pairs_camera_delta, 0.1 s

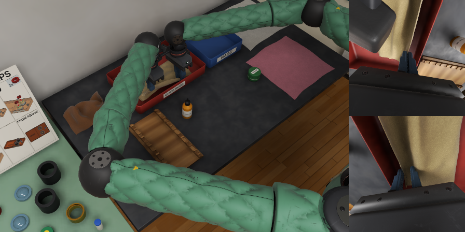R 25 -158 1441, 9 67 74, -62 -54 57, 19. L -88 -111 1349, 0 59 81, 63 63 -46, 2. Base. Camera 1091, 0 -59 -81

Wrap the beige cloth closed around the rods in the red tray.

R: position x=-1 y=-1 z=+1 rotation rx=+0.0 ry=+0.0 rz=-0.1 grip=-3 | L: position x=+0 y=+0 z=+0 grip=-2 | base forward=+0 left=+0 turn_left=+0.0
